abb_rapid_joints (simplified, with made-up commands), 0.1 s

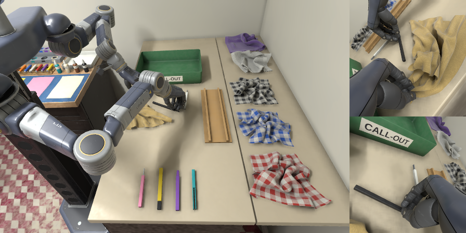R joints 17 80 -85 81 74 -57 8, 523 65 19, -1 0 -100, 55 83 -1, 0, tips 15 43 123, 20 55 125, 4 55 125, -13 51 122, -28 53 109. L joints 68 90 -102 140 48 -62 63, 348 154 15, -1 1 -100, -94 34 1, 0, tips 16 -40 125, 21 -52 126, 6 -49 126, -12 -47 122, -28 -49 109. Torso joints 562. Base. Camera 602 -637 641, -7 71 -70, 100 4 -7
T_ROB_R: MoveAbsJ [16.8,80.1,-84.7,81.3,74.4,-57.3,8.5], v10, fine, tool0;
T_ROB_R: g_MoveTo 0.0;
T_ROB_R: Set_thumb [14.5,42.8,122.6];
T_ROB_R: Set_index [20.4,54.8,124.6];
T_ROB_R: Set_middle [4.4,55.1,124.5];
T_ROB_R: Set_ring [-12.6,51.3,121.5];
T_ROB_R: Set_little [-27.6,52.9,109.1];
T_ROB_L: MoveAbsJ [67.8,90.1,-102.2,139.5,48.4,-61.9,62.6], v10, fine, tool0;
T_ROB_L: g_MoveTo 0.0;
T_ROB_L: Set_thumb [16.3,-40.0,125.0];
T_ROB_L: Set_index [20.7,-52.4,125.8];
T_ROB_L: Set_middle [5.5,-49.1,126.2];
T_ROB_L: Set_ring [-12.4,-47.2,121.8];
T_ROB_L: Set_little [-28.0,-48.5,109.1];
Set_torso [562.4];
Set_base [0.0,0.0,0.0];

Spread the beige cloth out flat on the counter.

T_ROB_R: MoveAbsJ [15.8,80.0,-85.1,81.8,72.6,-57.3,11.6], v50, fine, tool0;
T_ROB_R: Set_thumb [15.3,44.3,122.8];
T_ROB_R: Set_index [21.1,54.1,123.8];
T_ROB_R: Set_middle [4.4,53.9,124.1];
T_ROB_R: Set_ring [-12.6,51.6,121.6];
T_ROB_R: Set_little [-27.5,52.8,109.1];
T_ROB_L: MoveAbsJ [67.7,89.9,-102.7,139.3,48.1,-61.9,62.7], v20, fine, tool0;
T_ROB_L: Set_thumb [20.6,-80.0,102.4];
T_ROB_L: Set_index [19.1,-30.5,114.7];
T_ROB_L: Set_middle [4.9,-36.7,119.0];
T_ROB_L: Set_ring [-12.4,-47.1,121.8];
T_ROB_L: Set_little [-27.9,-48.5,109.1];
